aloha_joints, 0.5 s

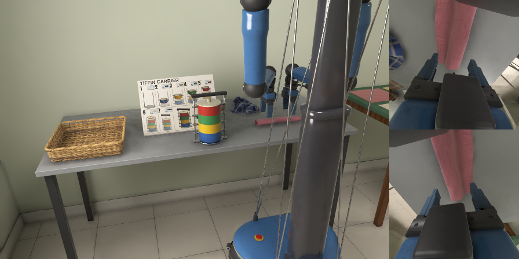R joints -16 -7 101 0 -95 -73, 381 -129 69, 0 0 -100, 100 -2 0, 75. L joints -35 2 92 0 -94 -55, 382 8 69, 0 0 -100, -100 1 0, 75. Torso joints 806. Base. Camera -1108 702 715, 89 -17 -42, -21 -98 -4
[-0.608, 0.026, 1.610, -0.005, -1.635, -0.969, 0.79, -0.279, -0.119, 1.765, 0.003, -1.650, -1.277, 0.80, 0.806, 0.000, 0.000, 0.000]

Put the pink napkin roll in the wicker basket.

[-0.622, 0.029, 1.497, -0.006, -1.524, -0.954, 0.63, -0.298, -0.116, 1.650, 0.003, -1.538, -1.258, 0.64, 0.806, 0.000, 0.000, 0.000]
